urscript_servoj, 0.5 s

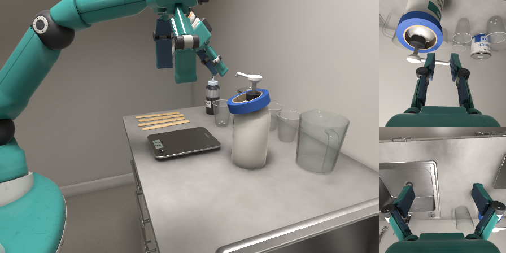R joints -14 25 44 -21 114 6, 474 -246 324, 0 0 -100, 0 100 0, 96. L joints -30 42 49 -38 65 43, 672 32 269, 63 1 -78, -15 98 -10, 27. Torso joints 514. Camera 380 -589 396, 29 87 -40, 94 -33 -2
servoj([-0.2442, 0.4306, 0.7765, -0.3728, 1.9966, 0.1005]) # right
rq_move(0) # right
servoj([-0.5246, 0.7409, 0.8575, -0.6567, 1.1344, 0.7423]) # left
rq_move(183) # left
set_torso([0.514])

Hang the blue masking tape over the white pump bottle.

servoj([-0.5405, 0.5558, 1.0360, -0.6572, 1.1539, 0.7508]) # left
